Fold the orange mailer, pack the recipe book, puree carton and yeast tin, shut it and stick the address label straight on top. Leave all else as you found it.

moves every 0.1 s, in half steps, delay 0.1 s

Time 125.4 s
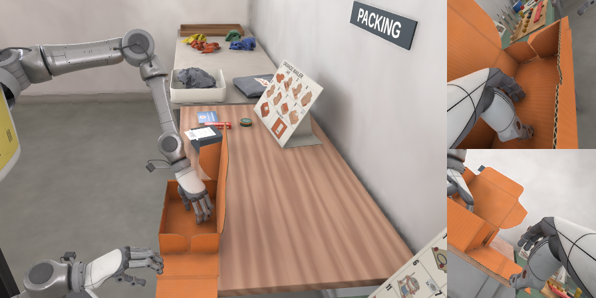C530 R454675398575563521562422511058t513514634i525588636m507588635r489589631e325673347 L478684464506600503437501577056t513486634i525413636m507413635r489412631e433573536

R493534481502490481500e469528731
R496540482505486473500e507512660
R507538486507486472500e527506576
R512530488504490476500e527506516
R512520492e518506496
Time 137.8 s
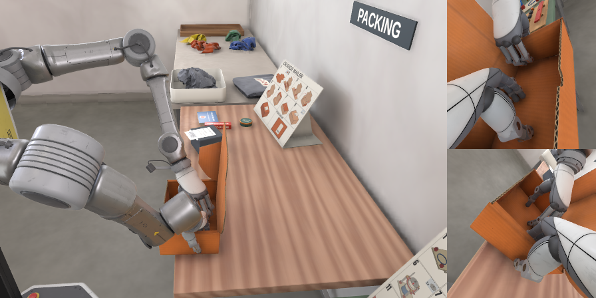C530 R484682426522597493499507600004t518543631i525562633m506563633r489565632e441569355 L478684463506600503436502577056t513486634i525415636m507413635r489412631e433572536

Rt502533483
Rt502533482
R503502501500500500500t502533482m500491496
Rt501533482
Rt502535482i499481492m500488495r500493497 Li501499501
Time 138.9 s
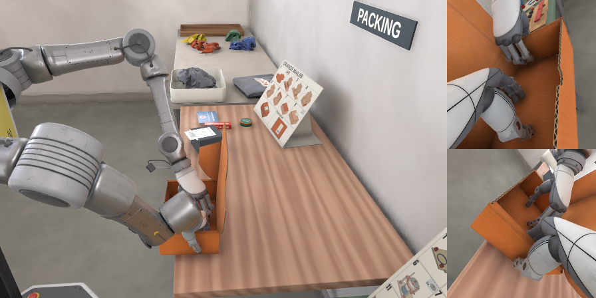C530 R484682426522597493499507600003t517543632i525562634m506562634r489562631e441568355 L478684463506600503436501577056t513485634i525413635m507413635r489412631e433572536

Rt499513495i499493497m500496498r500498499
Rt500499500i501500500m499500500r500501500 L496538502t502485500
R496498502506500493500i500501500m499501500
R494492501514498482500i500501500m500501500r500501500 L496536502
R492488497516496473500t500501499i500501500r500501500
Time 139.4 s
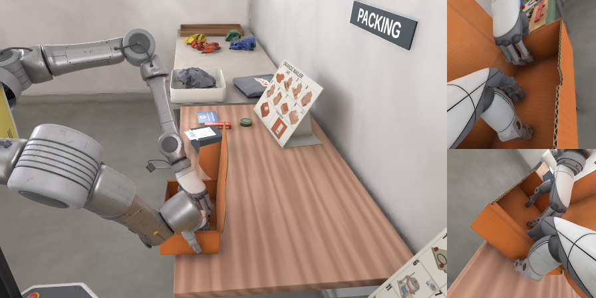C530 R483682426524597494499506600008t517539633i526563634m506563634r489563631e440570352 L478684463506600503436501577055t513485634i525414636m507413635r489412631e433572535

R494490496512496468500t500501499i500502500m500502500r500503500 L496536502i501499501
R496494497505498464500t500500499i500502500m500503500r500503500 Lt502485499
R497500499504500465500t499495501i499503501m500502501 L495534504
R500506500502500472500t499497502 Lt502486499
R500510500501500479500t500506500i499497500m500498500r500498500 Li501498500
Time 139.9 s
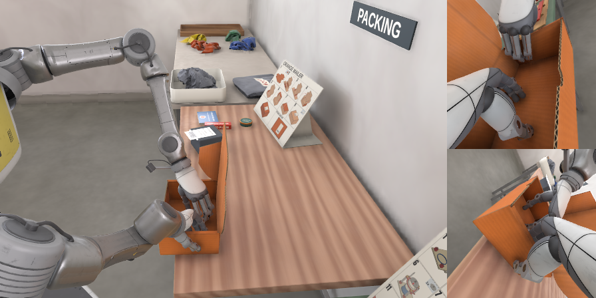C530 R483679426549587502497499600012t517538632i525566634m506566634r489567631e428594331 L478684463506600503436501577055t513485635i525414636m507413635r489412631e433572536

R501510502499500485500t499497501i500501500m500500501r500499500
R498510501500500487500t500499501i500498501m500497501r500497500
R498512501501500488500t500500502i500498501m500496501r500496500 Lt502488498
R498512501501500488500t500503501m500494500r500495500 L496534502i500498500
R500512500501500488500t501505500i500494500m500499499r500499500
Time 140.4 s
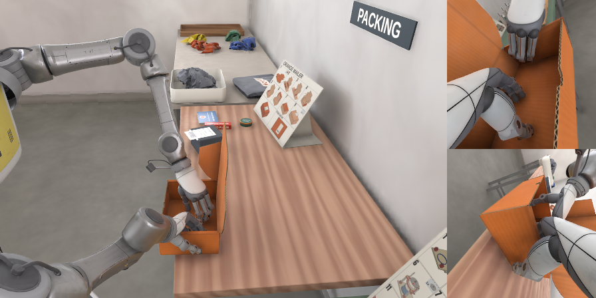C530 R483681426561579502497499600013t516536634i525565636m506564636r489564632e422606327 L478684463506600504436501577055t513485635i525413635m507413635r489412631e433571535

R500512500500500487500t501506500i500494500 Lt502488499
R499516498501500479500t500501500i500494500
R497518499502500471500t501508497i499496498m500496499r500498499
R498518496500500476500t502518493i498492496m500494498r500497499
Rt503526489i498487493m500492497r500496499
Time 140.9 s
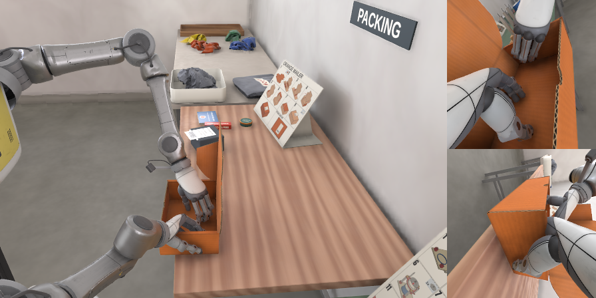C530 R483681426573569503497498600007t516538635i525560636m506562635r489563632e416618325 L478684463506600503436501577056t513485634i525413635m507413635r489412631e433572536

Rt503525490i498487494 Li501499501
R499518498t503524490 Lt502489500
Rt503524490
Rt503524490m499493497
Rt502520492i498489496m499494498 Li500499501
R499514498t501509497i499495498m500497499r500499500
R499510498t500499500i500501500m501500500r500501500
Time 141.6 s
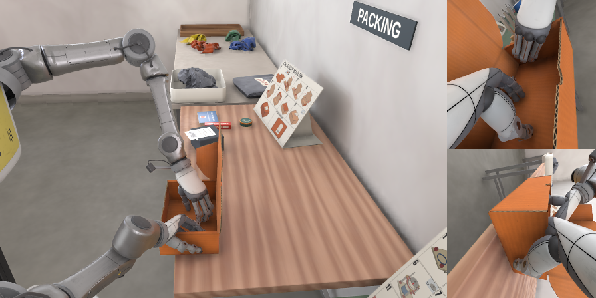C530 R483682426573568502498500600004t517541634i525561635m506561635r488562631e416618325 L478684463506600503436501577056t513485634i525413635m507413635r489412631e433572536

R501504497m501501500
R501498497t500501500i500499500m500500499
R502494499501496488500t500501500i500499500
R500490500t500500499m500500499r500500499
R500488500t499496500i499503499m500504500r500504500
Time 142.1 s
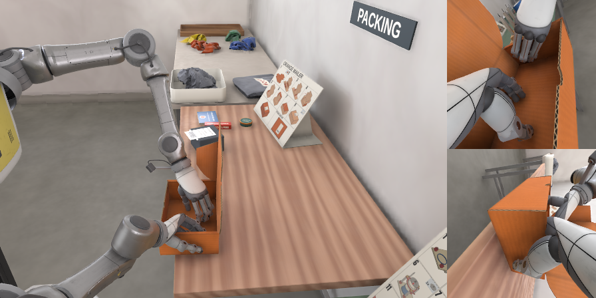C530 R483680426575566502497500600008t517539635i525563636m507563635r488563632e415619324 L478684463506600503436502577056t513485634i525414636m507413635r489412631e433572536

R499486498t500498500i499500499m500501500r500501500
R493460499506494499500t499496500i499503499m499503500r500503500
R483426497510488502500t500499500m500501500r500501500
R481410489516490510500t499496500i500505500m500504500r500505500
R486416480517496518500t500498500i500502500m500501500r500502500
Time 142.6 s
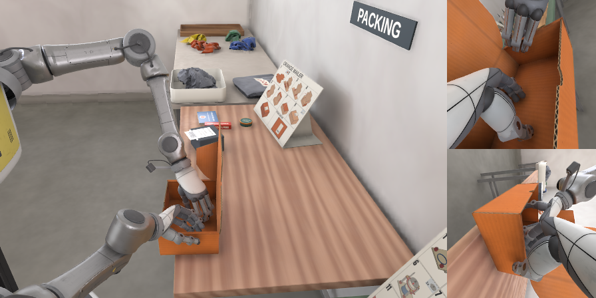C530 R481669425575565509492495600015t516535634i524566635m507567635r488566631e414614320 L478684463506600503436502577056t513486634i525414636m507413635r489412631e433572536

R497440470519504526500t499495500i500504500m500504500r500504500 Li501497501
R507464463519510531500t500499500i500501500m500501500r500501500 Li501497500
R514482458518514534500t499496500i500504500m500505500r500504500
R515486457518514534500t500499500i500501500m500502500r500501500
R515486457518514534500t499495500i500504500m500505500r500504500
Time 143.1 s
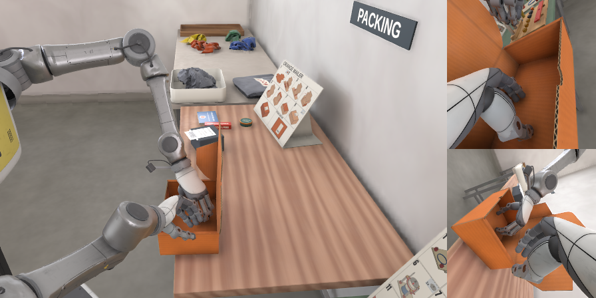C530 R480657416556581518504476597025t515530634i524572635m507572635r488572631e410596312 L478684463506600503436501577056t513485634i525413635m507413635r489412631e433572536

R514486460518516534500t500499500i500501500m500501500r500501500 Li501497501
R514486460515516533500t499496500i500504500m500504500r500504500
R514488458515516533500t500499500i500501500m500501500r500501500
R515488457516516534500t499495500i500504500m500504500r500505500
R516490459518516534500t500499500i500501500m500501500r500501500
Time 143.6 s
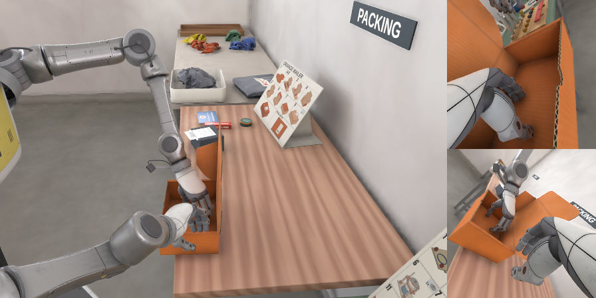C530 R482654406536590524523466591032t515527634i524575635m507575635r488575631e408585310 L478684463506600503436501577056t513485634i525414635m507413635r489412631e433572536

R518490463517516532500t499496500i500504500m500504500r500504500 Lt502489500
R518492467515516533500t500499500i500501500m499500500r500501500
R521494475516514534500t499496500i500504500m500503500r500504500 Li501496501
R526496481516514534500t500499500i500501500m500501500r500501500e525466526
R530498488515516533500t500497500i500503500m500503500r500503500
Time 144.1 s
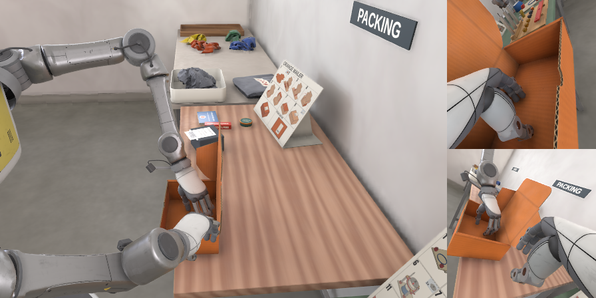C530 R486652398510592537548462579041t514523634i525579635m507579635r488580632e412570314 L478684463506600503436501577056t513485634i525414635m507413635r489412631e433572536

R532502494515516533500t500499500i500501500m500501500r500501500
R536504501518516534500t500498500i500502500m500502500r500502500
R539506508518514534500m500501500
R542508514515516533500t500498500
R543508517515516533500 Li501495500
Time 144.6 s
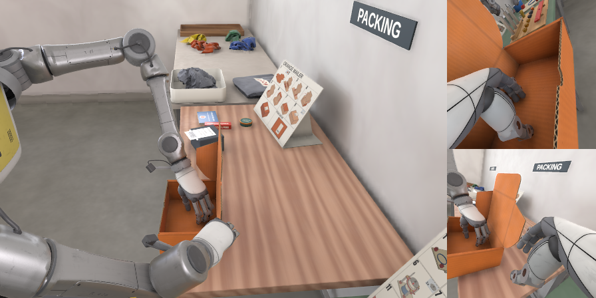C530 R493652398492586550566467567044t514521634i525581635m507581635r488582632e419569321 L478684463506600503436501577056t513485634i525414636m507413635r489412631e433572536

R542510518517516532500i500501500m500501500r500501500
R544510519517516532500t500499500
R543512517515516533500e534532539
R542510520515516533500t500499500m500501500e530540535
R542512518517516532500i500501500r500501500e527546534
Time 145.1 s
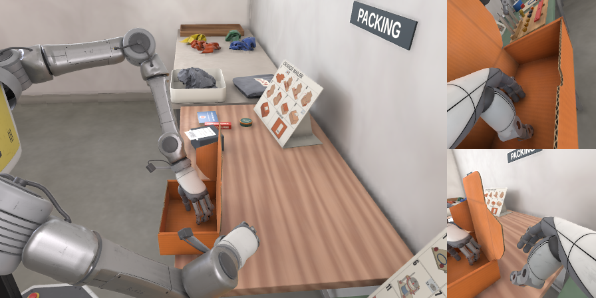C530 R503653403476573564582481553047t513519634i525582635m507582635r488583632e429573332 L478684463506600504436501577056t513485634i525413635m507413635r489412631e433571535

R542512518518516534500t500499500e525550535 Lt502490499
R542512520518516534500
R540512523517516532500 Li500495501
R531510538514514524500e521544535
R520508557508510516500e512536525
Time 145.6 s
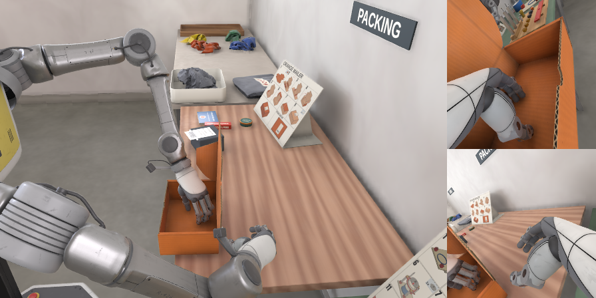C530 R513655408467553578592499540048t513519634i525583635m507583635r488583631e435584341 L478684463506600503436501577056t513485634i525413635m507413635r489412631e433572536

R509504557503506507500e513518523
R503500549
R500500529500500500500 Li501495501
R500502513
hold
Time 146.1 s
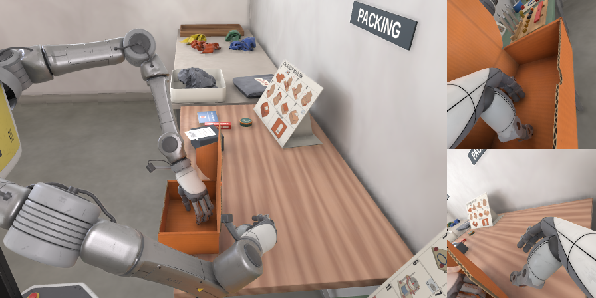C530 R515655420466549580593503537048t513519634i525583635m507583635r488583631e438588346 L478684463506600503437502577056t513485634i525413635m507413635r489412631e433572536

R502502499 Lt502490500i501495501
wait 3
R498502501
hold
hold
R503502501
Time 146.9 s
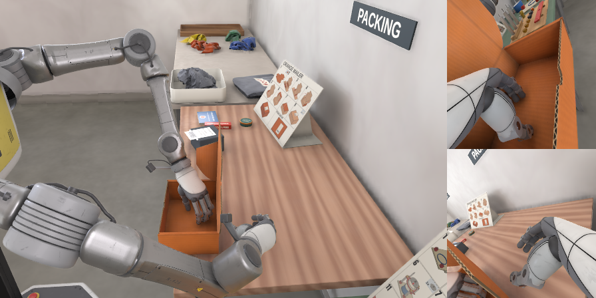C530 R514656420467550580593503537048t513519634i525583635m507583635r488583631e438587346 L478684463506600503436502577056t513485634i525413636m507413635r489412631e433572536

hold
R497502499
R483500492 L496538502
R468500488 L496540502
R452500487503504501500
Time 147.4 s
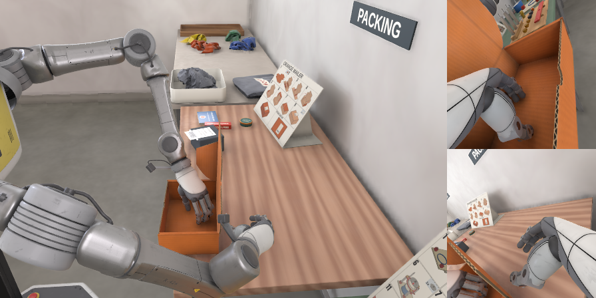C530 R512655419467550580593503537048t513519634i525583635m507583635r488584631e437587344 L478684463506600503436502577056t513485634i525414636m507413635r489412631e433572536

R442502490503506501500t500499500i500501500m500501500r501501500 Lt502490500
R437502497504508503500
R438500509505510502500t499496500i500502500m500503500r500503500
R441496525508512503500t499493500i500503500
R452488538508514503500i500502500 Li501493500
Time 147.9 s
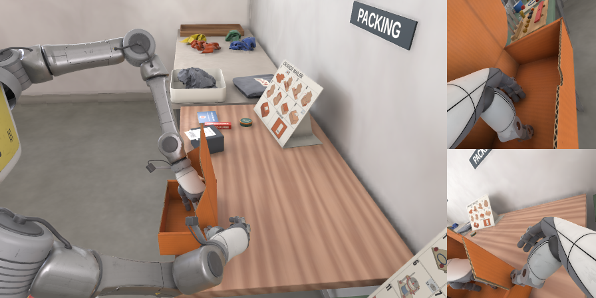C530 R496655419473546585596502529048t514521634i525585635m507585635r489586631e425587326 L478684463506600503436502577056t513486634i525414636m507413635r489412631e433572536

R468480548508518503500t498490500i500502500m500502500r500502500
R482474551508518503500t499495500i500499500m500499500r500499500
R494474545508516503500i500498500m500498500
R504476538505516502500t501503500m500497500r500497500 Lt502489500i501493501
R509482533505514502500t501506500i500496500m500496500r500496500
